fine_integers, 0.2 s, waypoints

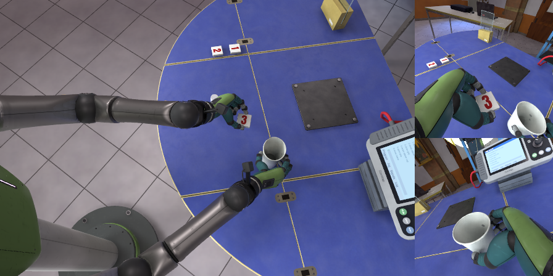R 785 -42 82, 45 74 -51, 86 -52 1, 56, tips 15 13 124, 21 84 125, 4 84 125, -12 80 122, -28 82 110. L 727 75 181, 51 -44 -74, -65 -76 0, 24, tips 16 -19 124, 15 -71 125, 6 -45 64, -11 -43 56, -22 -41 51. Camera 459 -278 1030, 15 36 -92, 92 -39 0
78548,-4210,8214,-20647,-11725,-11923,5586,1489,1317,12411,2115,8435,12531,399,8372,12546,-1232,7952,12174,-2788,8155,10967,72696,7475,18122,25472,-9333,9907,2396,1581,-1878,12434,1473,-7097,12526,630,-4452,6357,-1054,-4275,5637,-2168,-4139,5144

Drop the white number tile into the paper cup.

78545,-4236,8205,-20637,-11729,-11927,4120,1458,2005,12402,2108,7983,12522,399,8106,12518,-1235,7929,12171,-2788,8154,10967,75246,2858,17435,24399,-10770,9613,947,1678,-3251,12222,1624,-5709,12233,630,-4553,6263,-1076,-4298,5587,-2150,-4216,5084
